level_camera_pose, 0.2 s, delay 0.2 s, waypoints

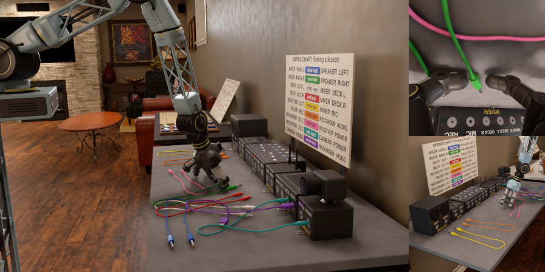R 41 461 1351, 33 90 29, -47 -11 87, 25, tips 0 -25 157, 30 125 156, 0 23 160, -30 125 157. Camera 469, -1 20 98, 100 3 0
R510615588533590529453489587025t500500500i500500500m500500500r500500500

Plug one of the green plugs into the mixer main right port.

R510616588532590530452488587017t500504501m500495500r500501500
